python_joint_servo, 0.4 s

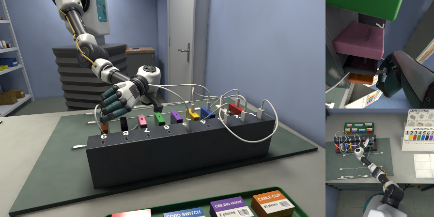R joints 31 24 40 -61 -83 39, 400 -632 133, -70 -59 -39, 55 -80 23, 0, tips 14 38 104, 18 57 109, 6 45 63, -10 43 56, -22 42 51. Torso joints 437. Base. Camera 684 -1013 347, -25 89 -39, 96 27 -2
arm.servo_j([0.548, 0.418, 0.704, -1.061, -1.442, 0.687])
arm.gripper.move(0.000)
arm.move_thumb(0.014, 0.038, 0.104)
arm.move_index(0.018, 0.057, 0.109)
arm.move_middle(0.006, 0.045, 0.063)
arm.move_ring(-0.010, 0.043, 0.056)
arm.move_little(-0.022, 0.042, 0.051)
torso.move(0.437)
base.move(0.000, 0.000, 0.000)

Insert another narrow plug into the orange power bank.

arm.servo_j([0.542, 0.416, 0.710, -1.066, -1.447, 0.685])
arm.move_thumb(0.018, 0.035, 0.106)
arm.move_index(0.018, 0.059, 0.106)
arm.move_middle(0.006, 0.043, 0.070)
arm.move_ring(-0.010, 0.040, 0.062)
arm.move_little(-0.021, 0.040, 0.056)
